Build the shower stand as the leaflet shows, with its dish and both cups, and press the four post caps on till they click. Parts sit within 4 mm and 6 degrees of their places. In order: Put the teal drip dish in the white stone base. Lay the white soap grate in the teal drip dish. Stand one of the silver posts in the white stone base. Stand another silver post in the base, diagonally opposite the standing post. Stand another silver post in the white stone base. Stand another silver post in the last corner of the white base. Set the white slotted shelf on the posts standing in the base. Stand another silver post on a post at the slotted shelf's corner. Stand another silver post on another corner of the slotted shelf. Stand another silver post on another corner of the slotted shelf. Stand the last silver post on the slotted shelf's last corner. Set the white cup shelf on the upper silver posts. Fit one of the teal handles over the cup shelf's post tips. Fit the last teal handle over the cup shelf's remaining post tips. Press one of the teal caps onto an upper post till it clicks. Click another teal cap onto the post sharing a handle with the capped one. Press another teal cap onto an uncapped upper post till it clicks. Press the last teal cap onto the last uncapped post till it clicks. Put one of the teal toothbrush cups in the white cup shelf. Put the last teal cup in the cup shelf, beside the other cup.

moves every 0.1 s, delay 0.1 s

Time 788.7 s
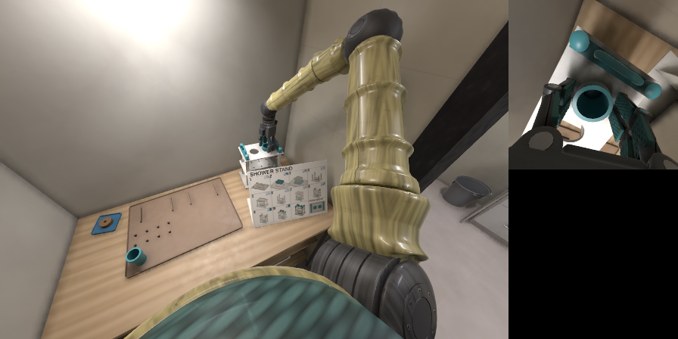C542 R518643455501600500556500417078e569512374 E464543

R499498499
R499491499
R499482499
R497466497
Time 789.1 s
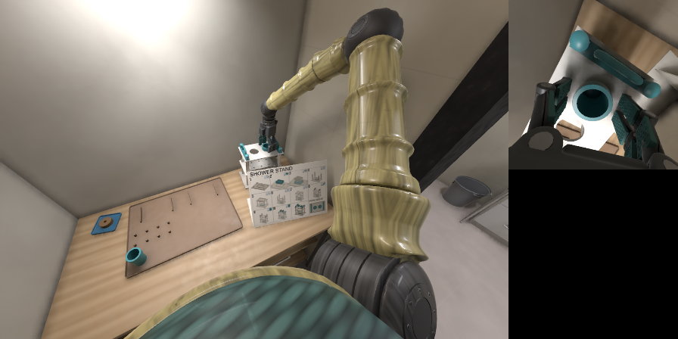C542 R518640455501600500556500417078e570510373 E464543

R493454493e506477484
R480453482e501473482
R466464469e490471482
R456484460500499500500e479475487
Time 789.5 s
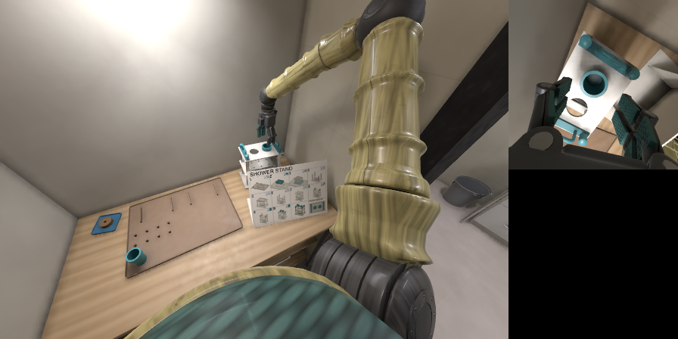C542 R512623449501600501556500417078e569498365 E464543

R452503456500498500500e473482493
R451514455499498500500e468487497
R453516456499498500500e465491498
R452517455499497500500e463492498
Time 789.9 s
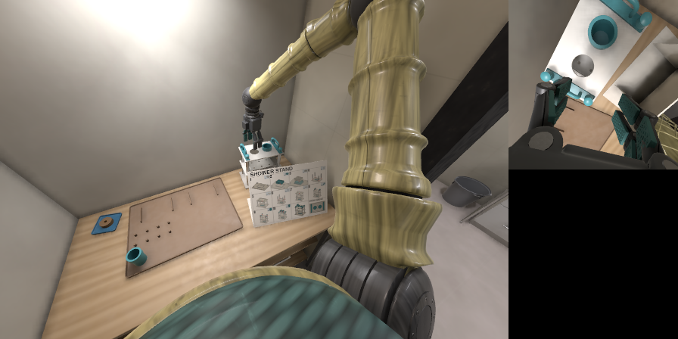C542 R492625431501600501558500418078e555492363 E464543

R451516454500497500500e461493498
R452516454500497501500e459494497
R452517455499497501500e457496496
R452517456499497501500e455498496
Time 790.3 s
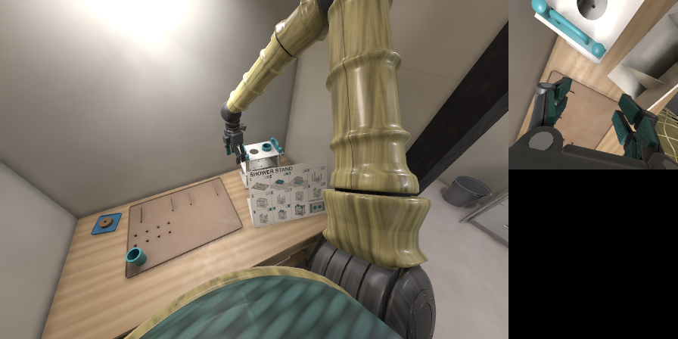C542 R471632412502600501561500421078e536488362 E464543

R452517455499497501500e454500494
R452517455500497501500e453501493
R452516455500497500500e451503491
R452516456500497500500e450504490
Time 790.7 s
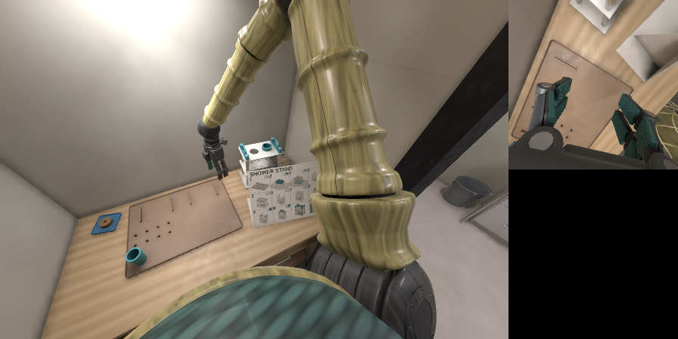C542 R450640392501600501565500424078e514488358 E464543

R452517456499497501500
R452517455499497501500
R452517455500497501500e450509483
R452517455500497501500e452511483
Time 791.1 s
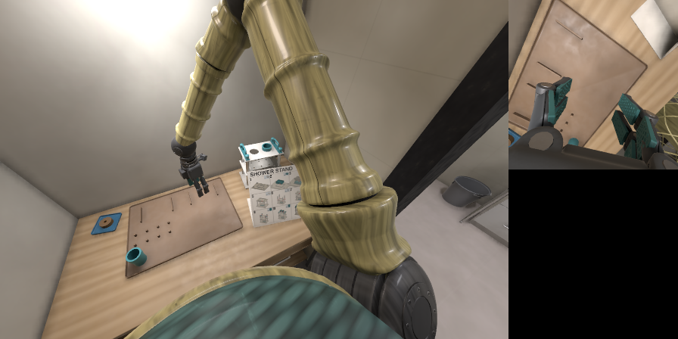C542 R429648373502600501568499427078e492491351 E464543

R452517455499497501500e452513481
R452517457499497500500e453514479
R452517456500497500500e454516478
R452517456500498501500e456517477
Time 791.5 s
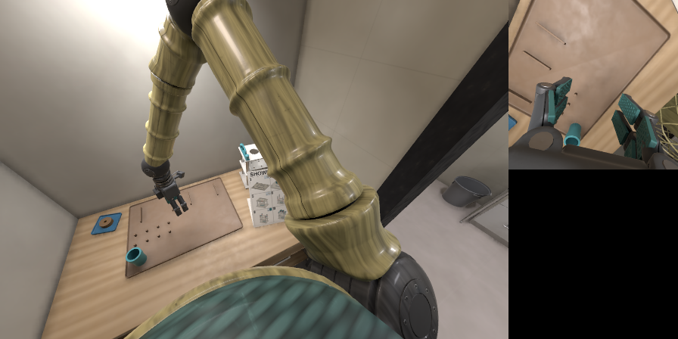C542 R408655354502600500571499430078e471497342 E464543

R452516456500498501500e458518475
R452517455500498501500e459520474
R452517456500498501500e461522474
R454518458500498501500e463523474
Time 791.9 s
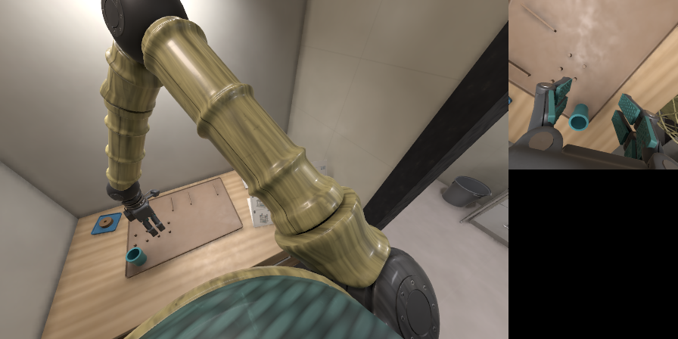C542 R388663335501600500573499432078e452506331 E464543

R457518461e466524475
R468521471e473524483
R480524482e482527498
R491524492e490524506
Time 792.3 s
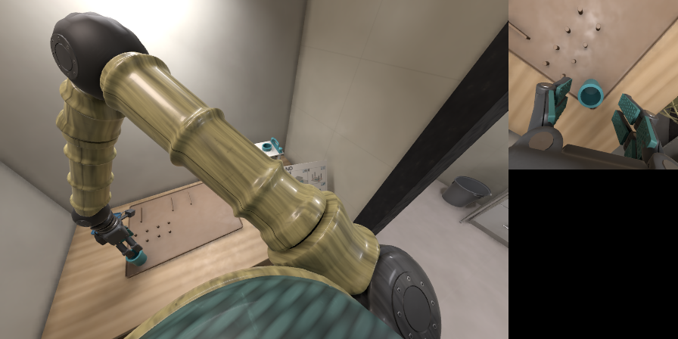C542 R372672320501600501574499433078e441517325 E464543

R498521499
R500513501
R500505500
hold
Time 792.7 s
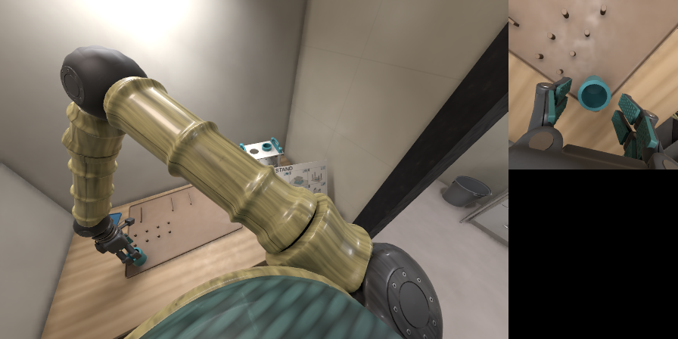C542 R370679319501600500574500433078e439522326 E464543

hold
hold
hold
R501507499500499500500
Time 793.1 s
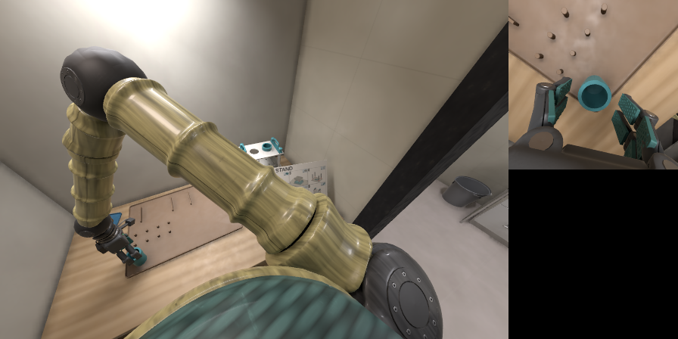C542 R370679319500600500574500433078e438522326 E464543

R502514499
R502517499
R501515500
R500509500
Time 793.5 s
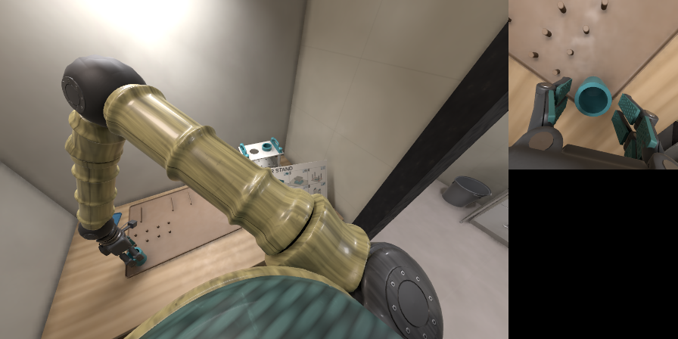C542 R371685318501600500575500434078e436526325 E464543

R500503500500500500500
hold
R500500500500500500472
hold
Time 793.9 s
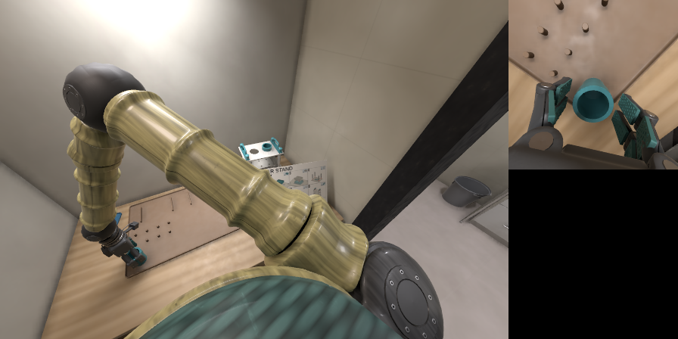C542 R371686318501600500575500434077e436527325 E464543

hold
hold
hold
R500500499500500500492
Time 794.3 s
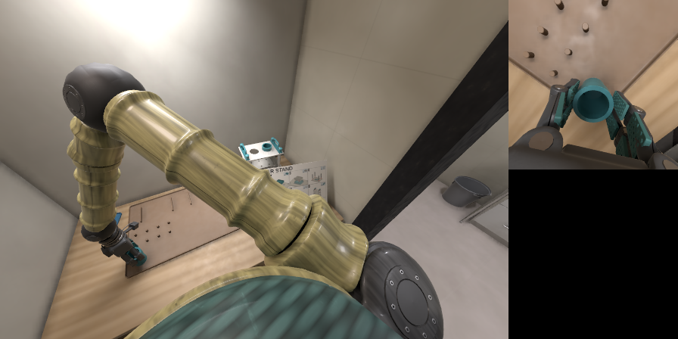C542 R370686318501600500575500434056e436527325 E464543

hold
hold
hold
R500490500
R501478501e509484503
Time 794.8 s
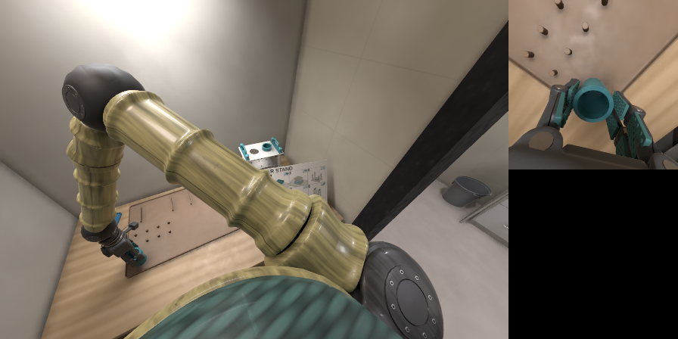C542 R371686318501600500575500434055e436526325 E464543

R503461503e517472506
R507448507e525463507
R516443516e534458513
R526447527e541459519
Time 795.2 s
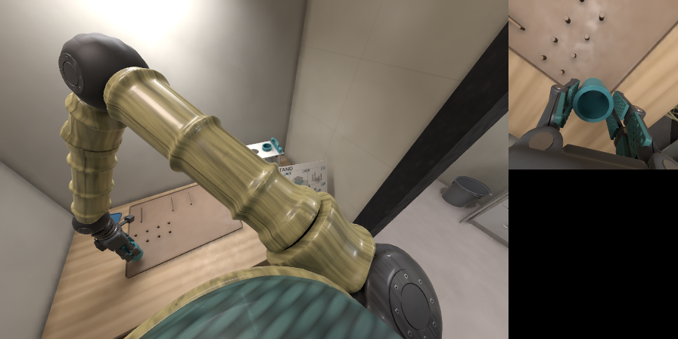C542 R373668320500600501575500434055e446511328 E464543

R536457537499501499500e545465525
R543469544499502499500e546473528
R546476547500503499500e546478528
R547479548500503499500e547481527
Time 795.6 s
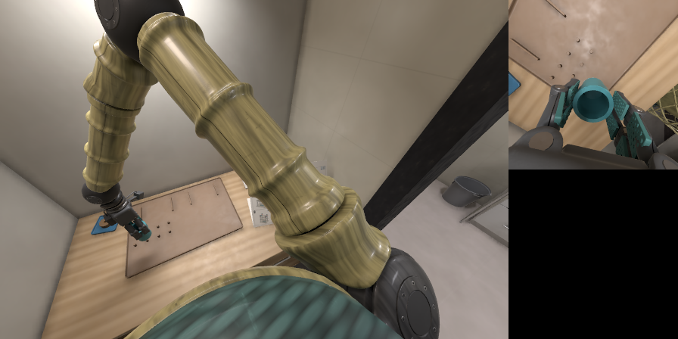C542 R388651337500600500574500432055e466498338 E464543

R548481548500503499500e548483526
R547481547500503500500e548485523
R547481547500503499500e549487521
R546481548500503499500e550489520
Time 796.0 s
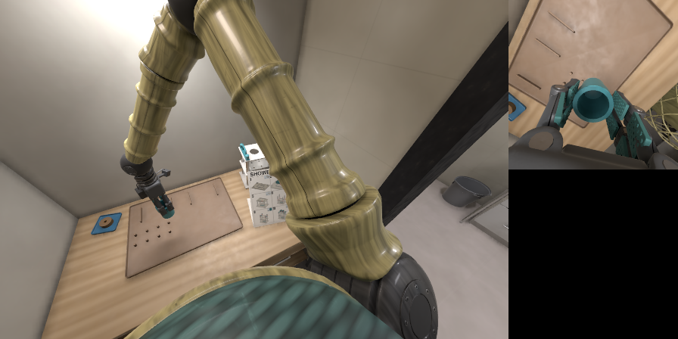C542 R409643357500600500570500429055e488491349 E464543

R546481547500503499500e550491518
R547481548501504499500e551491516
R547481547501504499500e550494514
R546481548500503500500e550495512
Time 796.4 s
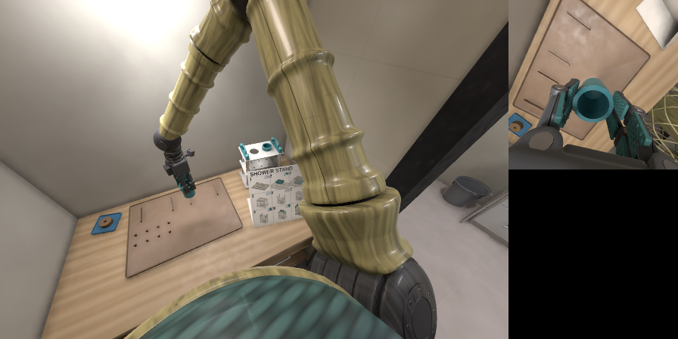C542 R429634378501600500567500425055e511487356 E464543

R546481547500503499500e549498511
R546481548500504499500e548499509
R547481548501504499500e547501507
R546481548501504499500e545502506
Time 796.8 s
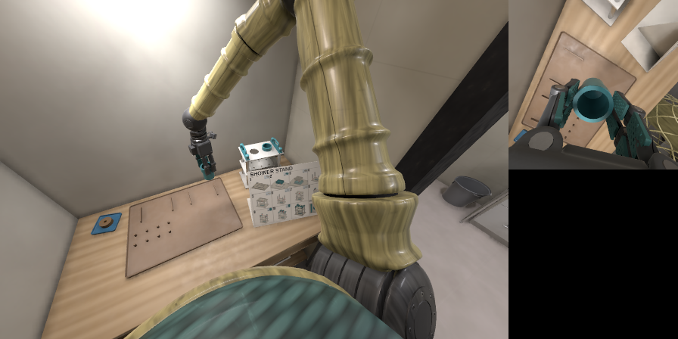C542 R449626399500600500563499422055e533487360 E464543

R546480548501503499500e543504505
R546481548500503499500e540505504
R546481548500503500500e537507504
R546481548501503499500e534508503
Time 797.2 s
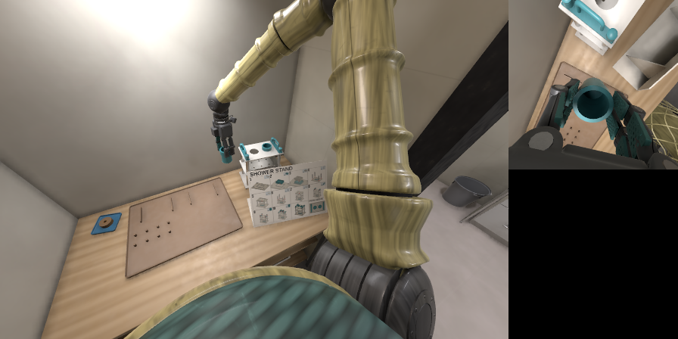C542 R470617419501600500559499419055e551490362 E464543

R544481547501502499500e530509503
R541483544501502499500e526509504
R536491537e519510505
R530500531e514512506
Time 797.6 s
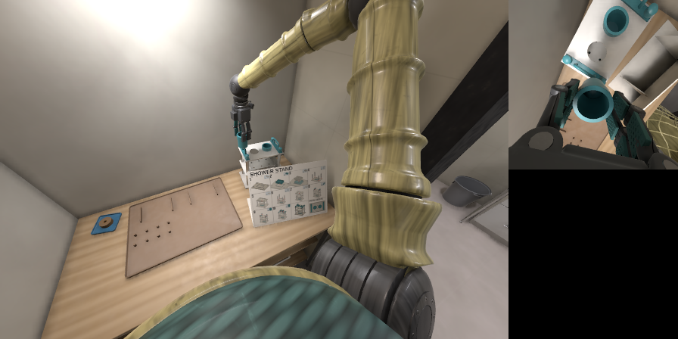C542 R489610439501600500556500417055e563494364 E464543

R522511523
R515519517500501500500
R509526510
R505529505
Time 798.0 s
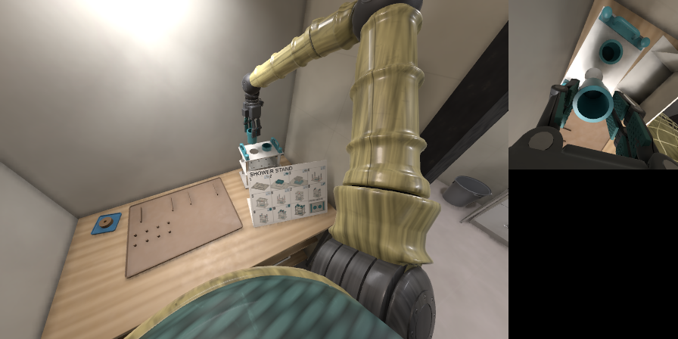C542 R498615448501600500556499417055e565500368 E464543

R502526501e497511509
R500521499e498510507
R499511499e499505504
Re500502501
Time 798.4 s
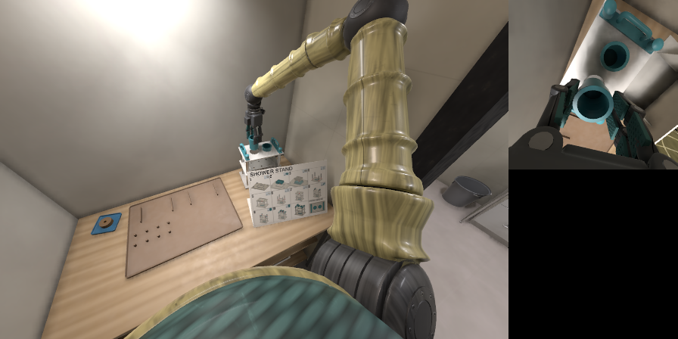C542 R499626449501600500556499417055e564504371 E464543

hold
hold
R500499499
hold
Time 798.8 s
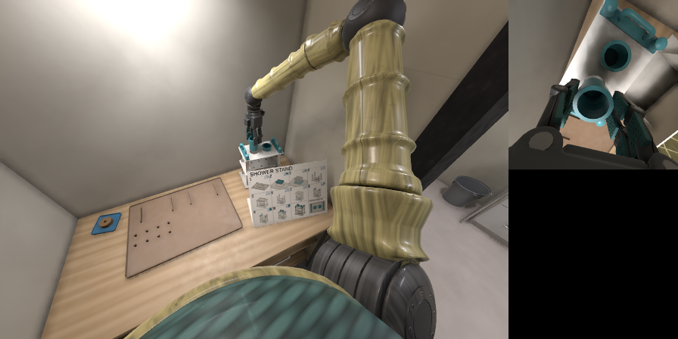C542 R499626449501600500556500417055e564504371 E464543

R500501499
R500503499
R500504498
R500505498
R501505499
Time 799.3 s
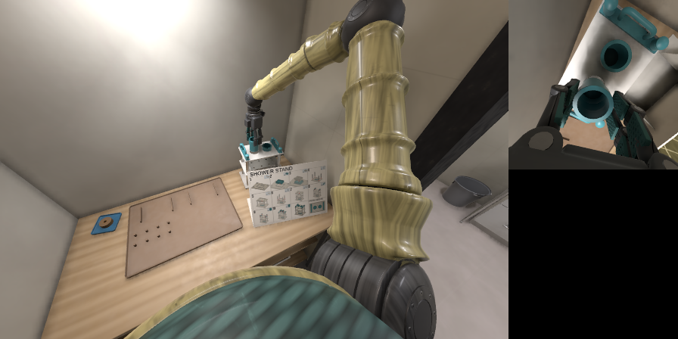C542 R499628449501600500556500417055e564505371 E464543

R501505499
R500504499
R499505499
R499505500
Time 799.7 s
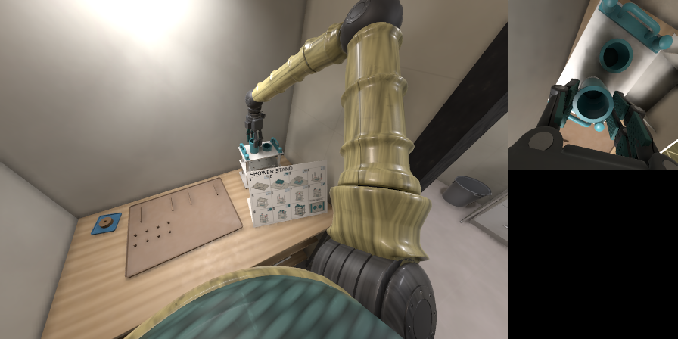C542 R499630448501600500556500417055e563506372 E464543

R499505500
R500505499
R500505499
R500505499
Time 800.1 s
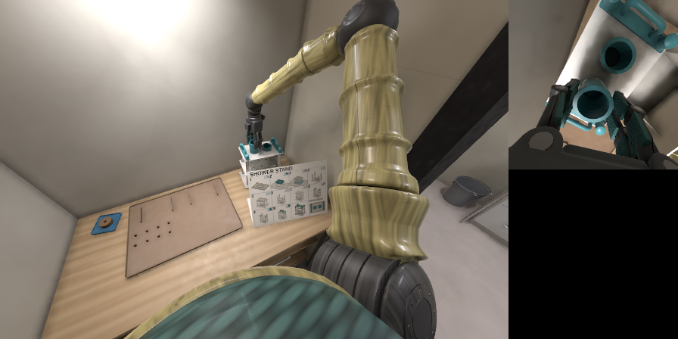C542 R499633449501600500556500417055e563507373 E464543

R499505499e501503502
R499505499e501503502
R500505499e500503502
R500504499e499503502
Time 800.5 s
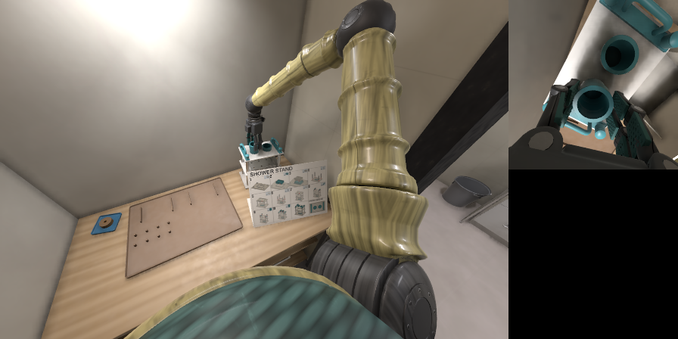C542 R499636449501600500556500417055e563508374 E464543

R499504500e499502501
R499505500e498503502
R500506499e499503502
R500505499e499502502
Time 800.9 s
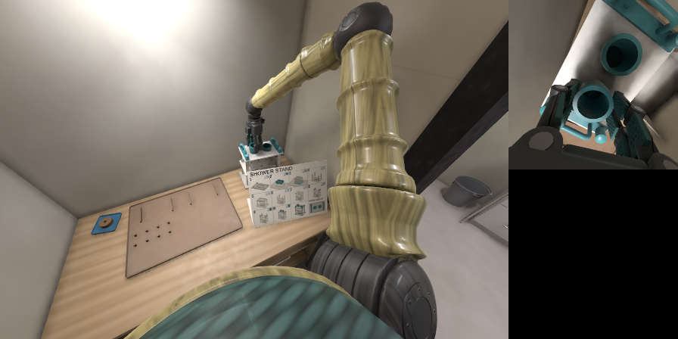C542 R499638449501600500556500417055e562509375 E464543

R500505499e499503502
R500505499e498503502
R500505499e498502501
R499504500e499502501
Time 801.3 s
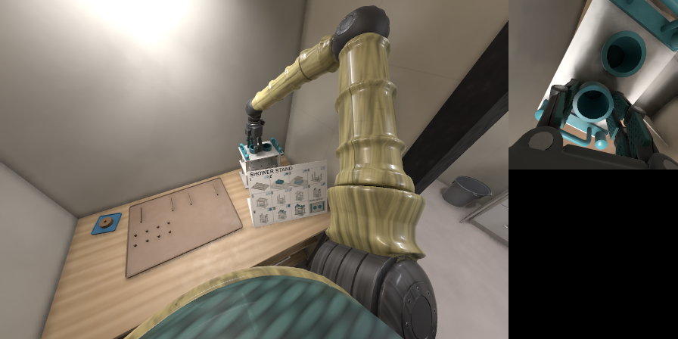C542 R499641449501600500556499417055e561511375 E464543

R499504499e499503502
R500505499e499503502
R500505499e499503502
R500505500e499503502
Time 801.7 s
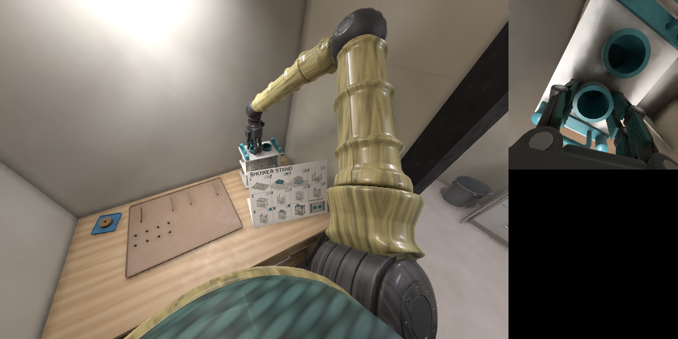C542 R499643449501600500556499417055e561512376 E464543

R500499499
hold
R499500500
hold
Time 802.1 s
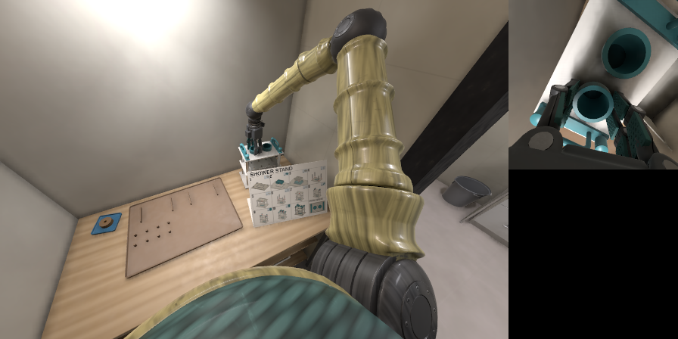C542 R499643448501600500556500417055e561511376 E464543

hold
hold
R500499499500500500522
hold
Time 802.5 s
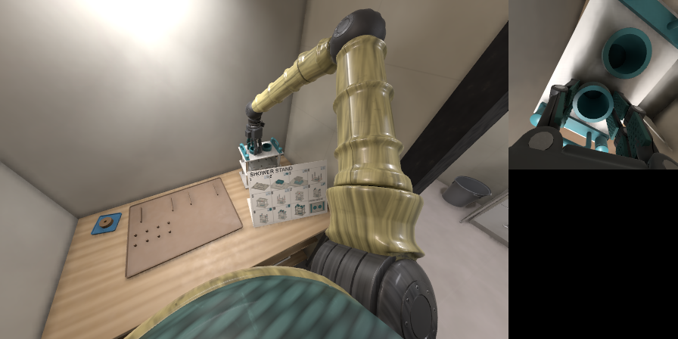C542 R499643449501600500556499417055e561512376 E464543

hold
hold
R499497500
R499490500
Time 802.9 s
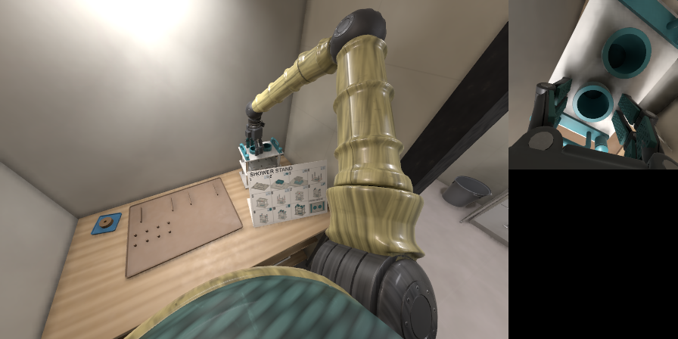C542 R499643448501600500556499417078e561511376 E464543

R500479499
R500463498e508482488
R500452493501500500534e512476482
R503448480e518470476
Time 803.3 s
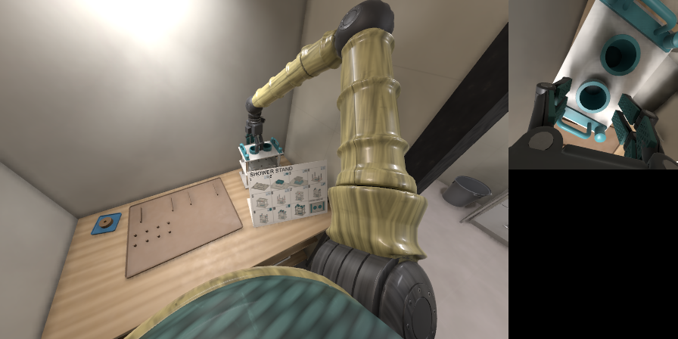C542 R499631448501600500556500417078e564504370 E464543

R506453467e521468472
R508465459499500499500e521471471
R508479458e518477475
R507489468
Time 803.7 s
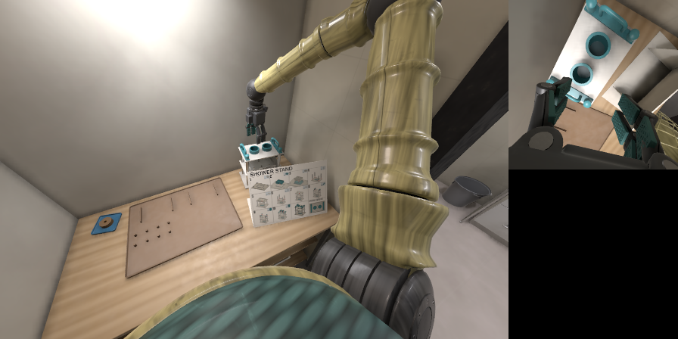C542 R502614434501600501556500417083e573491359 E464543

R504495480
R502499491
hold
hold
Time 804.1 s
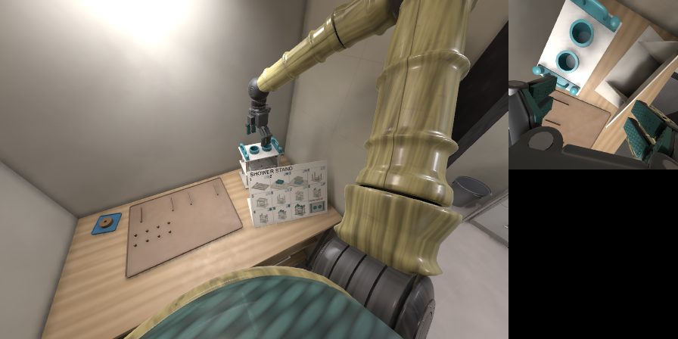C542 R504612427501600501555500417112e575488355 E464543

R499500499
hold
hold
hold
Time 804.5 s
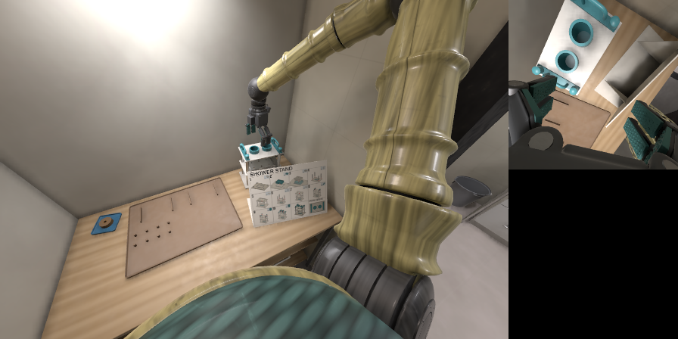C542 R504612427501600500555499417112e575488355 E464543

hold
hold
hold
hold
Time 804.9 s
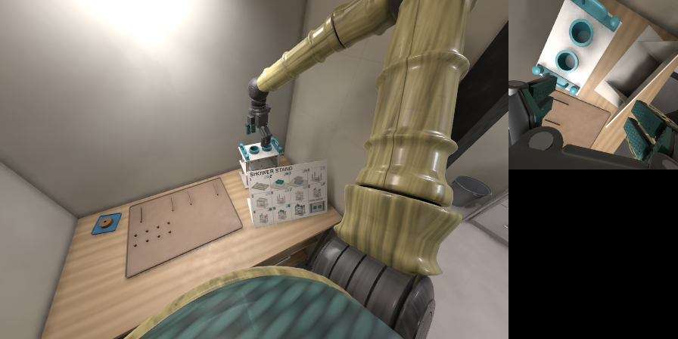C542 R504612427502600500555499417112e575489355 E464543

done
